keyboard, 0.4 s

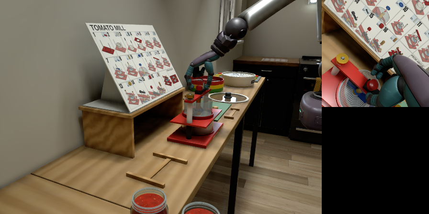R 144 201 950, -2 100 -1, -97 -2 26, 39, tips 15 20 124, 24 74 126, 7 74 125, -10 41 63, -22 39 58. Base. Camera 395, 0 29 96, 100 0 0

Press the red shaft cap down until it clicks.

> d3 r20 w3 i1 l1 x1 ring 0 0 1 little 1 0 1
